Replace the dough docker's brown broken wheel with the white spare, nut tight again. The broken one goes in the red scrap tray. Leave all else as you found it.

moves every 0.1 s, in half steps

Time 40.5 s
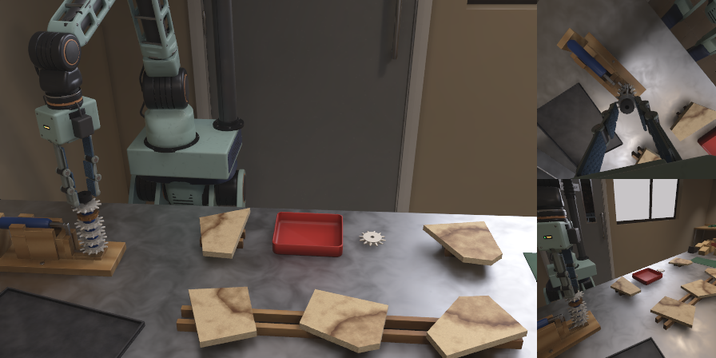C528 R403643499500600500566500575038e427544579

R500500500500606500500
R500500500500600500500
R498500501500562500500
hold
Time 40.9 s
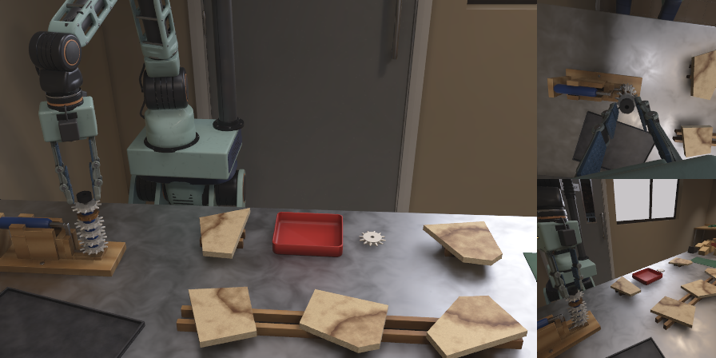C528 R403643499500600500596500527038e428544578

R500500500500504500500
R500500500500500500462
hold
R500500500
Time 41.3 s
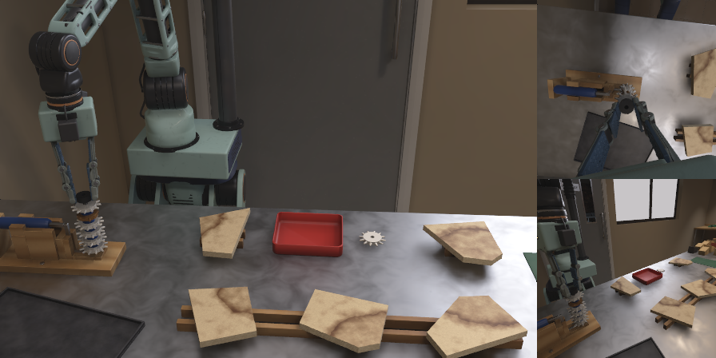C528 R403643499500600500596500527028e428544578

hold
hold
hold
R500500500500492500500
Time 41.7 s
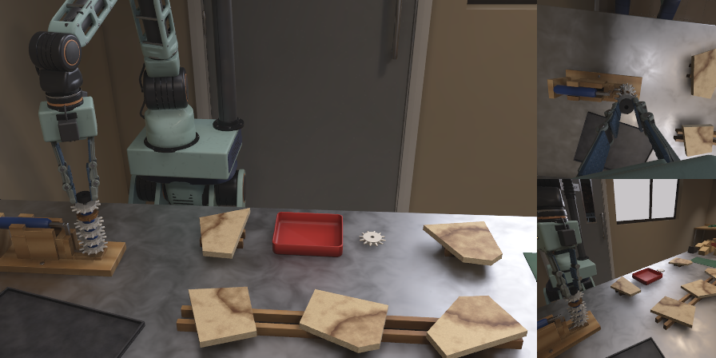C528 R403643499500600500596500527027e428544578

R500500500500456500500
R500500500500418500500
R500500500500400500500
R500500500500398500500
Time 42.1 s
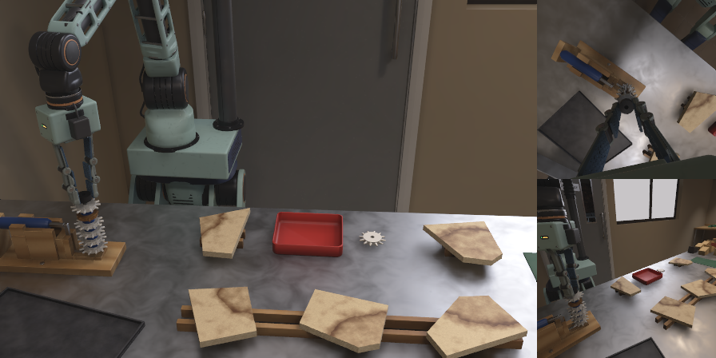C528 R403643499500600500565500576027e427544579

R500500500500396500500
R500500500501394502500
R500500500501396502500
R500500500500398500500
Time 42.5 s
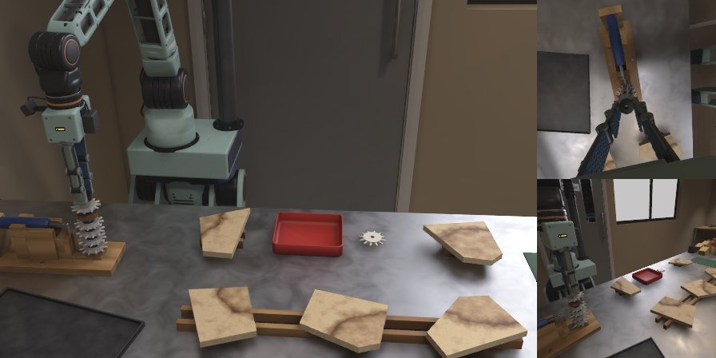C528 R403643499500600500492500600027e425544579

R500500500500396500500
R500500500499396503500
R500500500499398503500
R499500498501398502500
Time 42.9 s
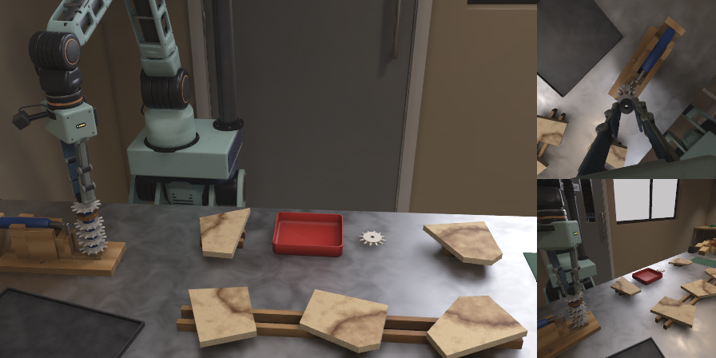C528 R403643499500600500425500566027e424544580

R499500498501394502500
R500498500499394503500
R500498500498396501500
R500498500499398503500
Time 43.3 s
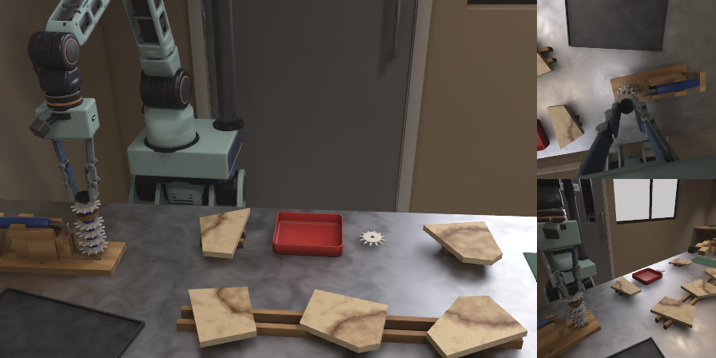C528 R403643499501600500400501503027e422544580

R499498498499396503500
R500498500499394503500
R500498500501396502500
R500498500499398503500
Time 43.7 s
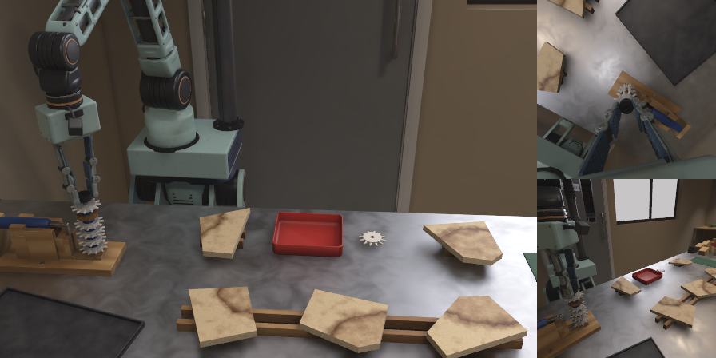C528 R403643499500600501433501426027e421544580

R500498500498396501500
R500498500498396501500
R501498497499396503500
R501500497501396502500
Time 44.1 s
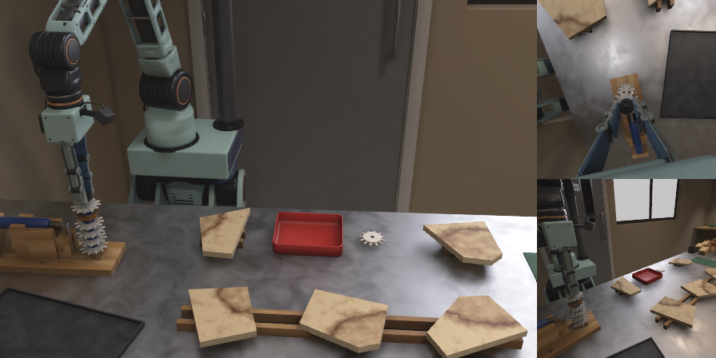C528 R403643499500600501504501400027e420544581

R499498498500396500500
R500498500498396501500e486500508
R500498500498396501500
R500500500498402501500
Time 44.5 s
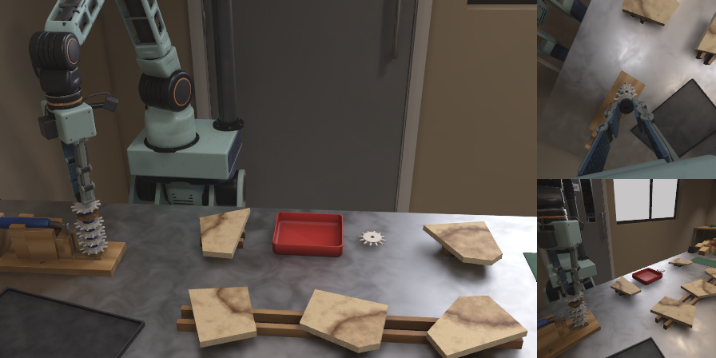C528 R403643499500600501573500431027e417545581

R500500500498428501500
R500498500498462501511
R500500500500484500500
R500500500
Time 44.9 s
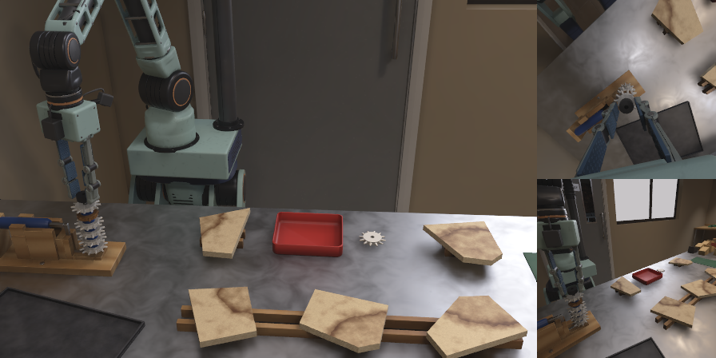C528 R403643499500600500588500453038e416545581

hold
hold
hold
R500500500500544500500
R500500500500586500500
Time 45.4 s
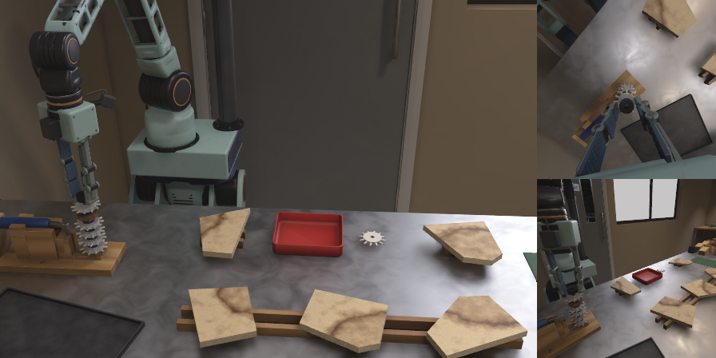C528 R403643499500600500576500435038e416545581

R500500500500604500500
R500500500499606498500
R500500500497606499500
R500500500500606500500
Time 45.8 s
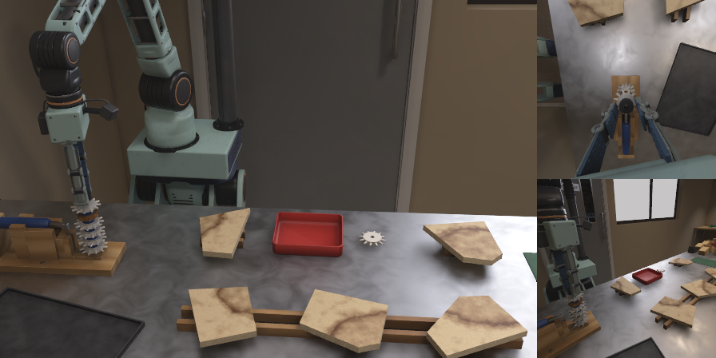C528 R403643499500600500507500400038e418544581

R500500500500604500500
R500500500500606500500
R501500502500606500500
R500500500499604498500
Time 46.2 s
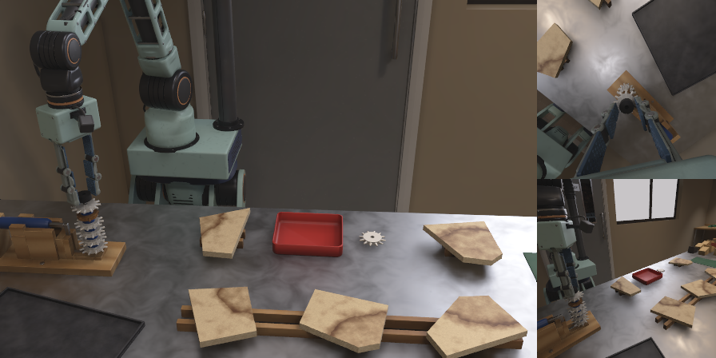C528 R403643499500600500435500424038e420544581

R500500500499606498500
R500500500500606500500
R500500500500606500500
R500500500499604498500
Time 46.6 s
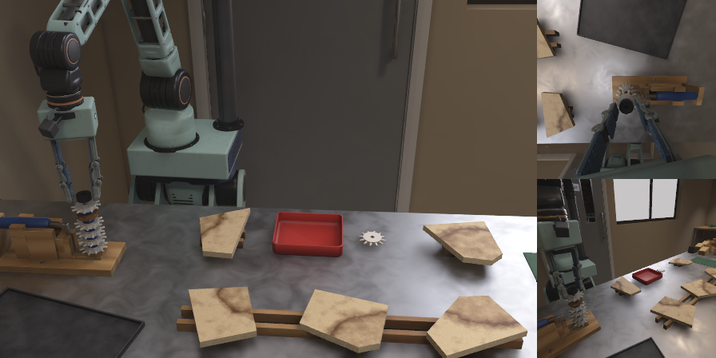C528 R403643499500600500400500493038e421544580

R500500500499604498500
R500500500500606500500
R500500500500606500500
R500500500499604498500
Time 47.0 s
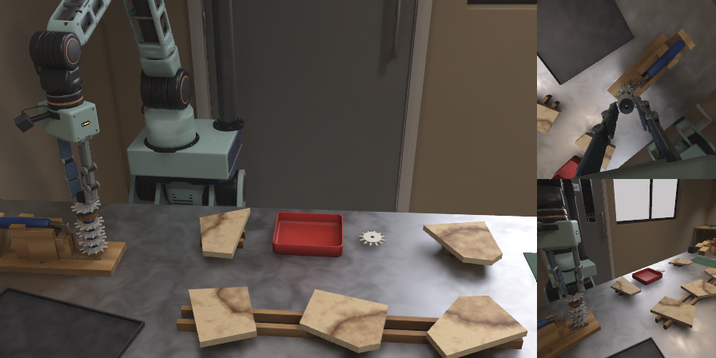C528 R403643499500600500424500565038e423544580

R500500500499606498500
R500500500500608500500
R500500500500606500500
R500500500500606500500
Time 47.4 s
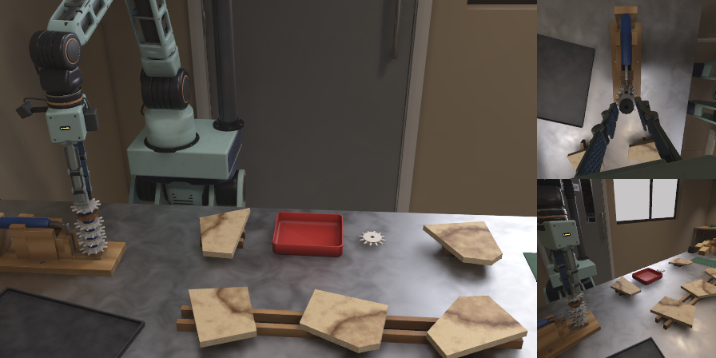C528 R403643499500600500494500600038e424544580

R500500500499606498500
R502500499499606498500
R500500500500606500500
R500500500500604500500
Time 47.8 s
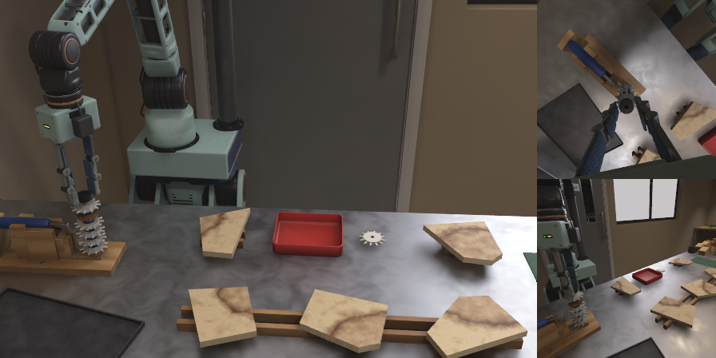C528 R403643499500600500567500575038e426544579

R500500500500606500500
R500500500499598498500
R500500500500560500500
R500500500500522500500
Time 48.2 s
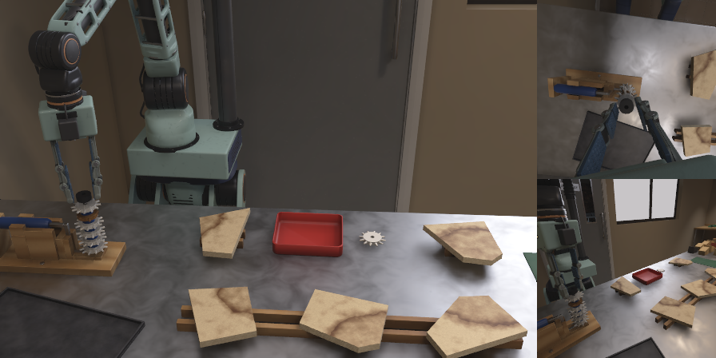C528 R403643499500600500596500527038e427544579

hold
R498500501500500500462
hold
hold
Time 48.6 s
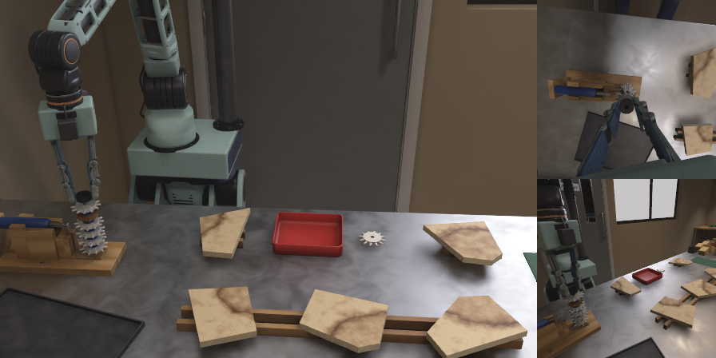C528 R403643499500600500596500526028e427544579

hold
hold
hold
R500500500500492500500
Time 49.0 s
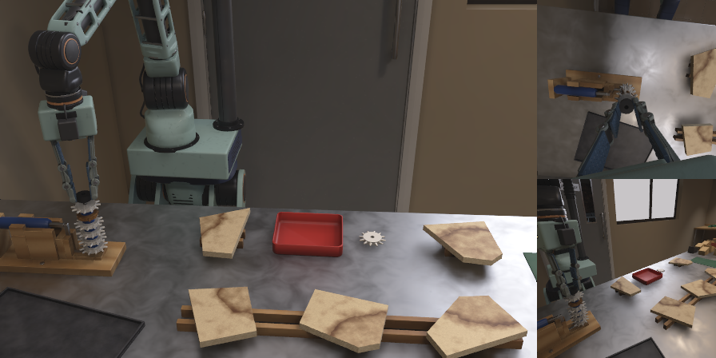C528 R403643499500600500596500526027e427544579

R500500500500454500500
R500500500500414500500
R500500500500396500500
R500500500500392500500
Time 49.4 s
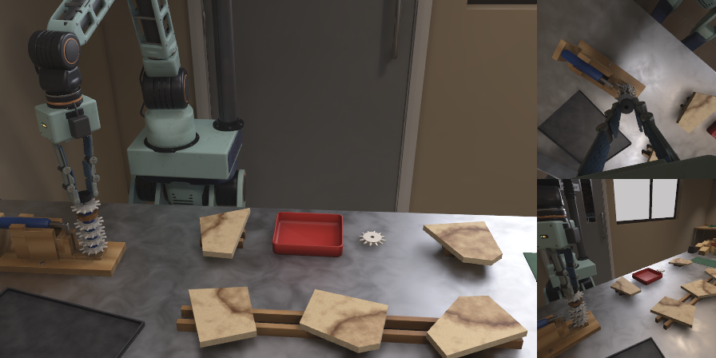C528 R403643499500600500563500578027e426544579

R500500500501390502500
R500500500501392502500
R500500500501390502500
R500500500501392502500
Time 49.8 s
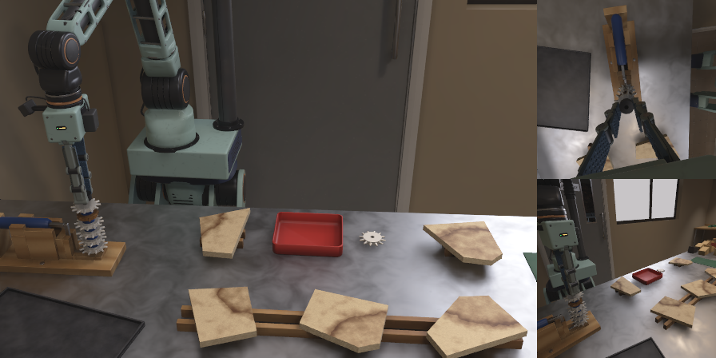C528 R403643499500600500486500599027e425544580

R500500500501392502500
R500500500500390500500
R500500500500390500500
R500500500499392503500
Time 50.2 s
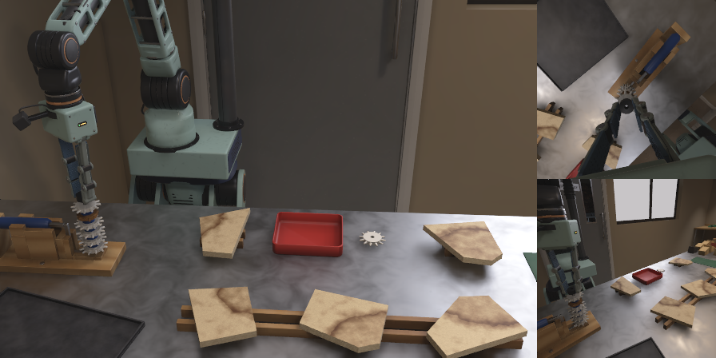C528 R403643499500600500419500559027e423544580

R500500500499392503500
R500500500501390502500
R499500498501390502500
R500500500499392503500
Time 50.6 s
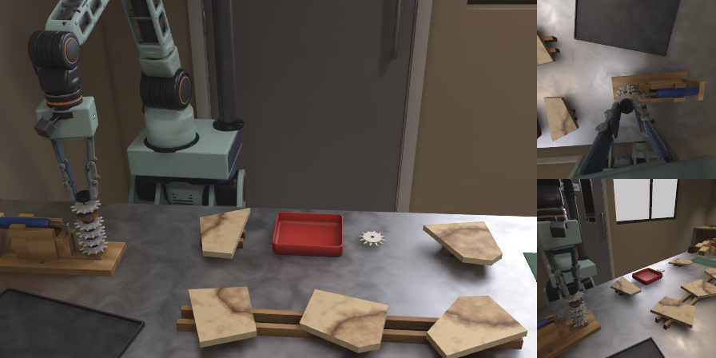C528 R403643499500600500402501481027e422544580

R500500500499392503500
R500500500499396503500
R500500500500428500500
R500500500500460500500
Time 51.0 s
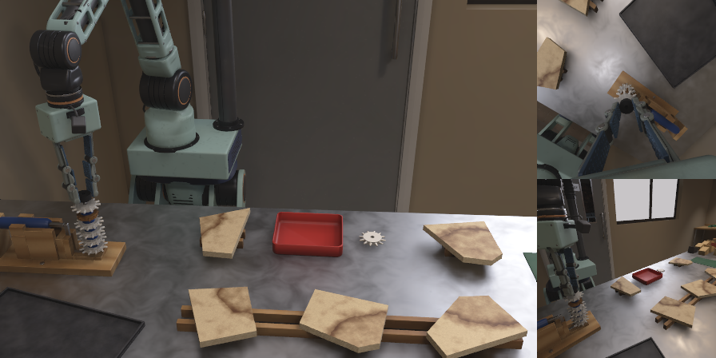C528 R403643499500600500432500427027e421544581

R500500500500484500500
hold
hold
R500492500
R500484500
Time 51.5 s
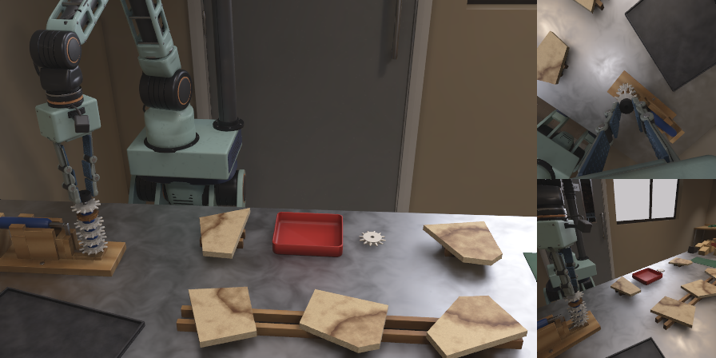C528 R403642499500600500435500424027e421544581

R500486500
hold
hold
R510484496500502500500
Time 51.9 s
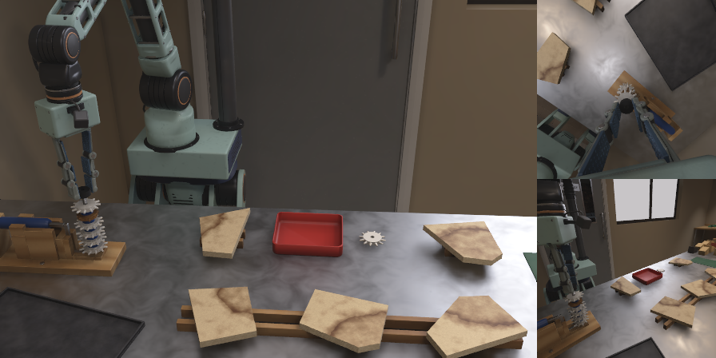C528 R403640499500600500435500424027e421544582

R525470494500506500500
R555478487500510500500
R583496479502514499500
R596512473500514500500
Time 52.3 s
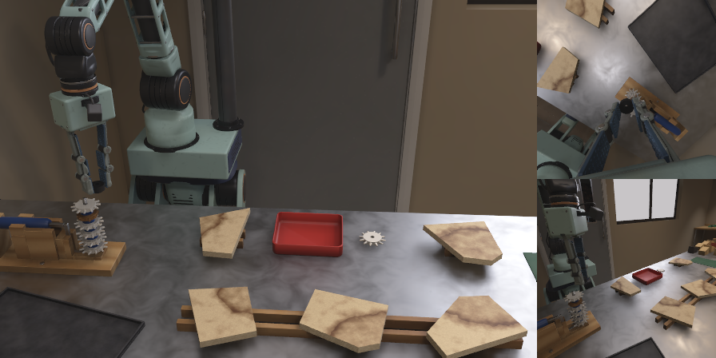C528 R414636496500600500430500429027e423544581

R596526476500514500500
R582548480499514498500
R565568483499514498500
R545586489499514498500
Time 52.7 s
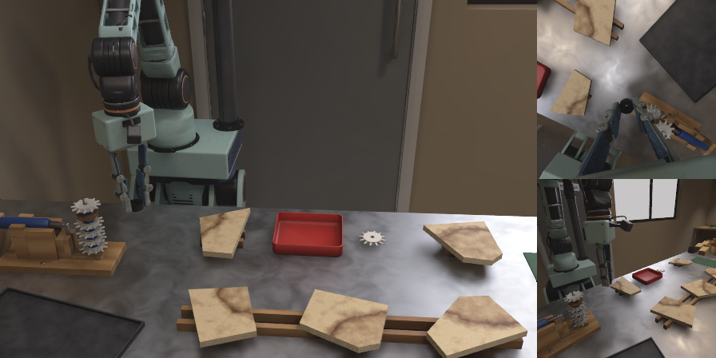C528 R432646491499600501422500437027e426546574

R526594493499514498500
R510600496499512498500
R502598499499512498500
R500590500498510501500
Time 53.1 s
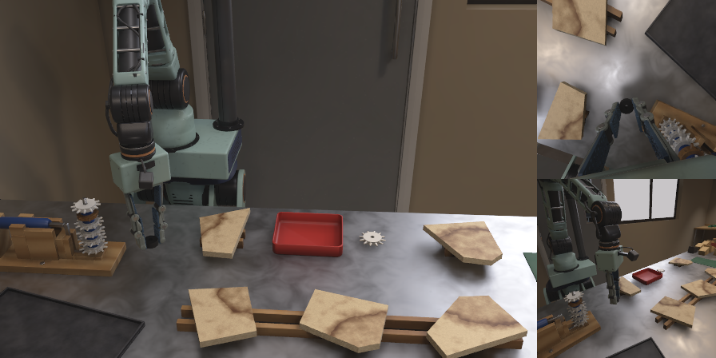C528 R435668490500600501417500445027e427551565

R500578500498508501500
R500554500
R500528500
R500510500
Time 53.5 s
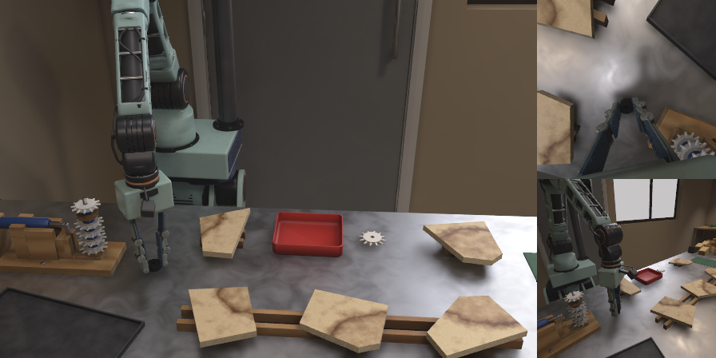C528 R435680490500600500415500448027e427554559

hold
hold
hold
R500500500500500500514
hold
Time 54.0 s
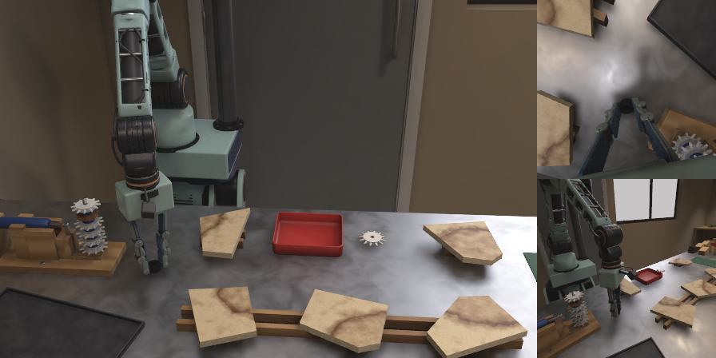C528 R435680490500600500415500448028e427554558

hold
hold
hold
hold
R498488501
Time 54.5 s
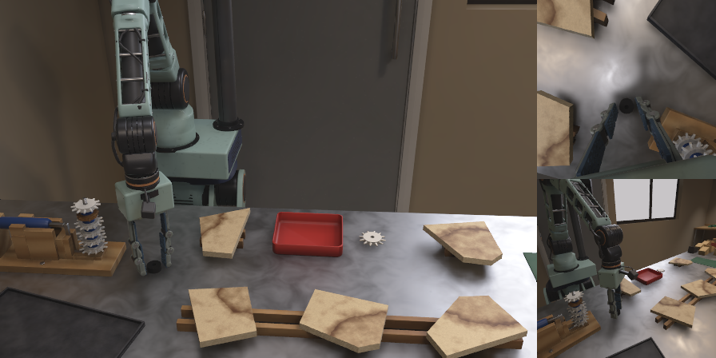C528 R435680490500600500415500448041e427554558

R498466501
R500438500500508500531
R501412502500520500500
R498396501500528500500
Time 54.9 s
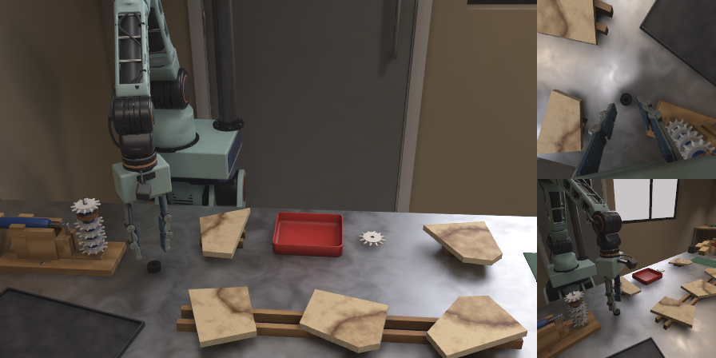C528 R435668490500600500411499454051e427550565

R494392501502530499500
R480396505502532499500
R460406511500532500500
R435420517500532500500
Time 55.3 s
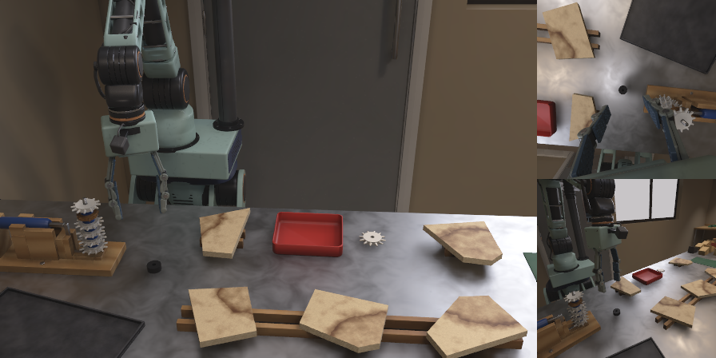C528 R431645492500600499403500476072e428546575

R415446522502530499500
R401468523502530499500
R396488526500530500500
R412514521501526502500
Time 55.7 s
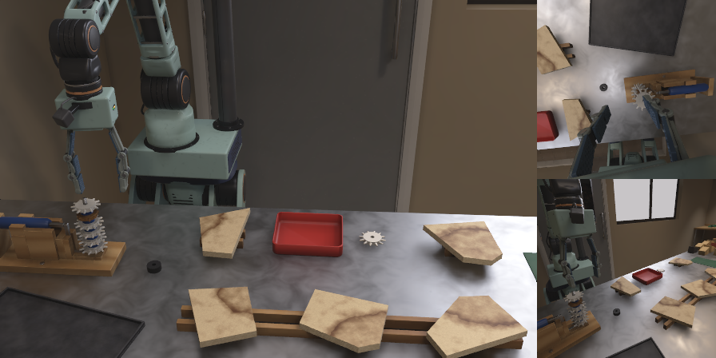C528 R411637497500600499400500498072e424544581

R445546513501520502500
R475558506501512502500
R492544502
R498522501
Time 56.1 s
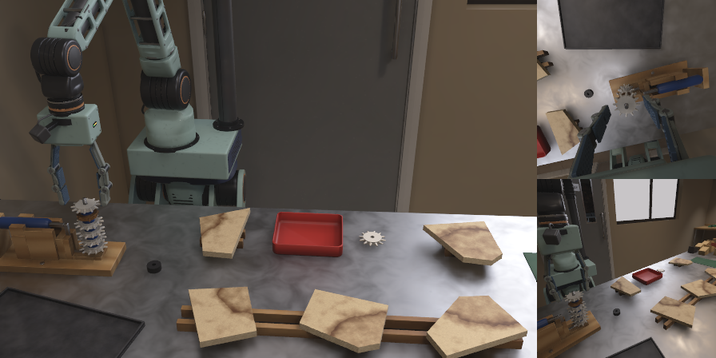C528 R403647499500600500400500509072e422545579

hold
R500502500
hold
hold
R500502500500500500494
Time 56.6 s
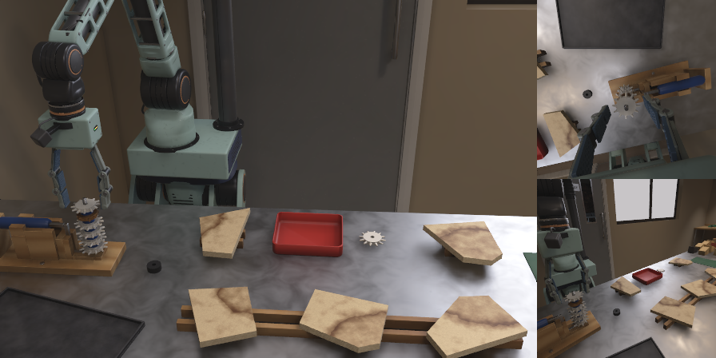C528 R403648499500600500400500508072e422545579

R500502500500500500460
R500502500500500500460
R502500499500500500460
R502500499500500500490
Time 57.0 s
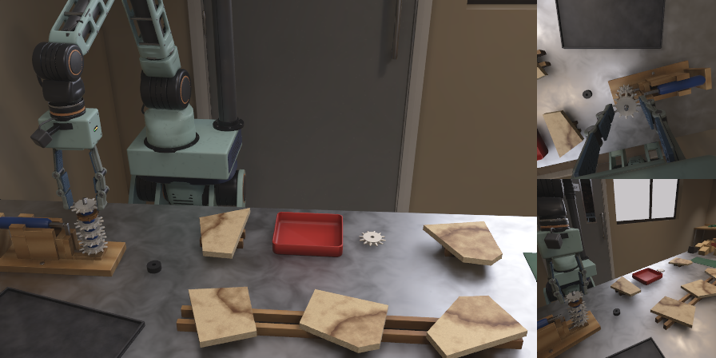C528 R403648499500600500400500508056e422545579

R500500500500500500490
R500500500500500500490
hold
hold
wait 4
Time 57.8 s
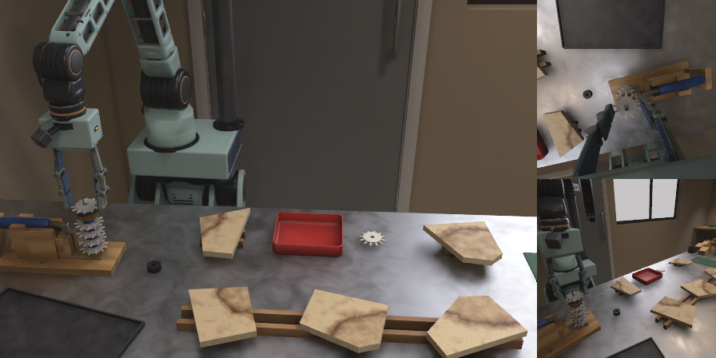C528 R403648499500600500400500508056e422545579

R500480500
R503460501
R525452506
R551458511
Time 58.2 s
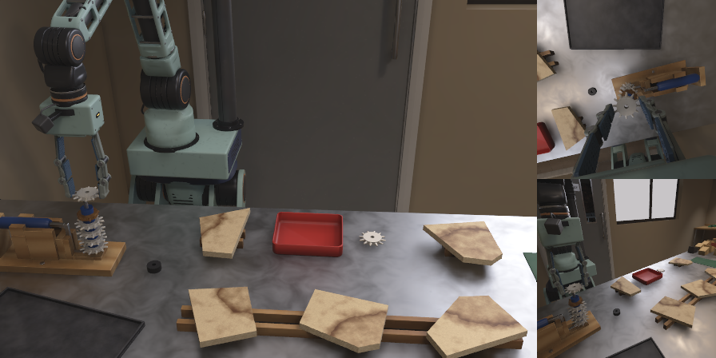C528 R405641499500600500400500508056e423544582

R580476516
R600502521
R604530520
R593550518501500497500
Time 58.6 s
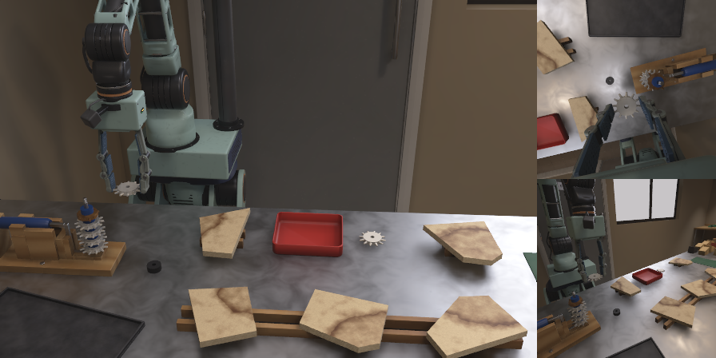C528 R425641503499600500400499508056e428542587

R574576513
R553594510
R529606505
R513610502
